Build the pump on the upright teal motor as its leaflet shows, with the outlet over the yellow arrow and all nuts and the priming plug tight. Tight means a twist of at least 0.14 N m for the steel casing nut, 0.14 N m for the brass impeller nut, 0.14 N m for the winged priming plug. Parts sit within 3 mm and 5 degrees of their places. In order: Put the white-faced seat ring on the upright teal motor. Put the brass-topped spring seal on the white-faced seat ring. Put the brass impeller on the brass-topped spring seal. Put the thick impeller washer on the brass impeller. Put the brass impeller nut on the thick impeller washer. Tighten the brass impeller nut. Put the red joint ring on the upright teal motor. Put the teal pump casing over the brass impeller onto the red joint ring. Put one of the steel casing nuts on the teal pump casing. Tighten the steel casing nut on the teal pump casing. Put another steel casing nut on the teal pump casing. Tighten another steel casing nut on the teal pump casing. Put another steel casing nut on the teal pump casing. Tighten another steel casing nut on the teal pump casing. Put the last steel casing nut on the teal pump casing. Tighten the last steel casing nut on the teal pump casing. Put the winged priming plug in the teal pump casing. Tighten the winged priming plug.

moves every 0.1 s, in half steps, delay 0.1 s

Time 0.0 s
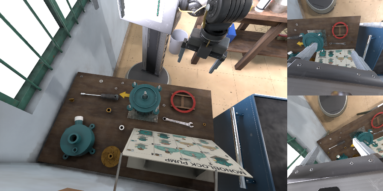C564 R466590389500600500591500458110e424521439 L549605333500600500591500458110e598527375

hold
R500496500 L500496500
R500484500e500484500 L500484500e500484500
R500466500e500466500 L500466500e500466500
R500450502e500452502 L500450502e500452500
R500440502e506448504 L500440502e498446504
R500442502e506448506 L500440502e498448506
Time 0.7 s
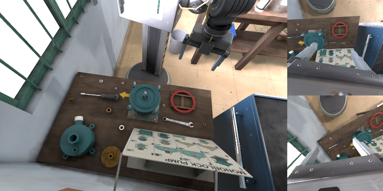C564 R466585389500600500591500458110e424515440 L549600333500600500591500458110e598522375

R500448500e504452502 L500448500e498450502
R500456500e498454498 L500456500e500454498
R500454498e498454498 L500456498e500452498
R500454500e498452500 L500454500e500452500
R500452500e500452500 L500452500e500452500
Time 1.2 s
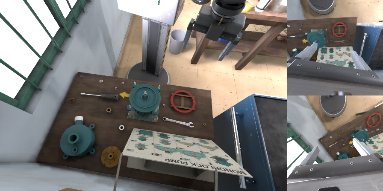C564 R466572389500600500591500458110e425503440 L549587333500600500591500458110e597510376

R500460502e496456498 L500458502e502456496
R500472500e492466494 L500472502e504466492
L500490500
hold
hold
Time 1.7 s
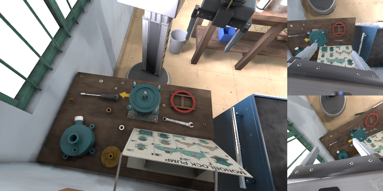C564 R466564389500600500591500458110e424494439 L549579333500600500591500458110e598501375

hold
R500498504
hold
L502498500
L506498498
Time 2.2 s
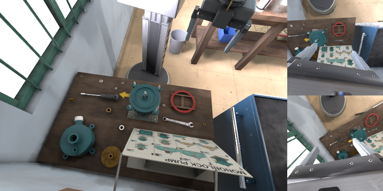C564 R466564389500600500591500458110e424494439 L549579333500600500591500458110e598501375

L516496497498500502500
R500500500 L526492497
L536490498498498504500e531500522
L546488498498498506500e537500528
L554488499496498506500e548502533
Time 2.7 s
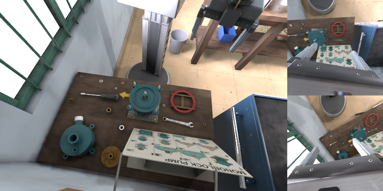C564 R466564389500600500591500458110e424495439 L554578332499600499591501458110e602501377

L562488499496500508500e556506533
L568490502496500508500e560510537
L574494504495500510500e566516539
L578500508495500512500e572522544
L579506512495502514500e576530546
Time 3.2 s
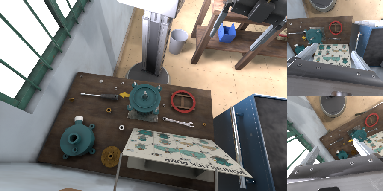C564 R466564389500600500591500458110e424495439 L569576332492600495591506459110e615503386

L579512516497504514500e578538546
L575520518497506516500e578546544
L569530522497510518500e578556542
L559540523497512520500e578566540
L551548527499516522500e576576534
